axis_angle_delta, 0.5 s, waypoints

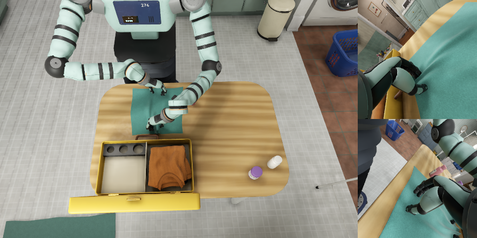R 309 65 14, 1 2 -100, 15 99 2, 34, tips 12 14 105, 17 61 106, 4 61 105. L 501 62 12, 1 -2 -100, -16 99 -2, 27, tips 12 -20 104, 18 -59 105, 3 -59 105. Base. Camera 960 151 981, -46 1 -89, 2 100 1

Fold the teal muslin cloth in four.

right position: 0.1 0.0 -0.5; rotation: 1.00 0.07 -0.03 0.3; gripper: 0.0; thumb: 0.3 3.0 -1.0; index: 0.0 -1.9 -0.6; middle: 0.0 -0.9 -0.3
left position: 0.1 0.0 -0.3; rotation: -0.86 0.38 0.35 0.2; gripper: 0.3; thumb: 0.1 -1.9 -0.5; index: 0.0 1.1 -0.2; middle: 0.0 0.7 -0.2
base: 0.0 0.0 0.0
